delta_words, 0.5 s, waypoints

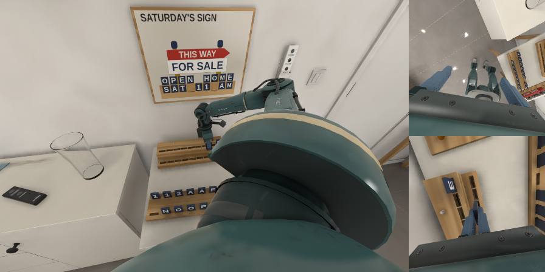R 23 522 548, 15 99 2, 17 0 -99, 7. L -387 109 -36, 0 100 0, 53 0 85, 110. Base. Head -58 40. Camera 650, 0 64 77, 100 0 0

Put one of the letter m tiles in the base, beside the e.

R right 14 down 7 away 55 tipright 1 close 7 L right 0 B500500500 E501500
